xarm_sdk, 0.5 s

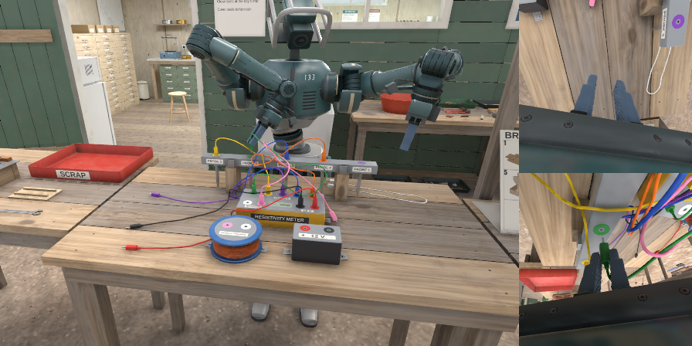R 290 -121 187, 28 -50 -82, 87 50 -1, 13. L 467 327 258, -7 -16 -98, -94 34 1, 26. Base. Camera 1358 61 539, -91 -13 -40, -15 99 0
right.set_servo_cartesian([289.7, -120.6, 187.2, -179.5, 35.1, 120.0])
right.set_gripper_position(101)
left.set_servo_cartesian([467.3, 327.2, 258.2, 179.6, -10.1, -109.9])
left.set_gripper_position(200)
base.move(0.0, 0.0, 0.0)

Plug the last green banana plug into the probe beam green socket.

right.set_servo_cartesian([290.0, -120.5, 174.2, -179.5, 35.1, 119.9])
right.set_gripper_position(2)
left.set_servo_cartesian([467.3, 327.2, 258.3, 179.6, -10.1, -109.9])
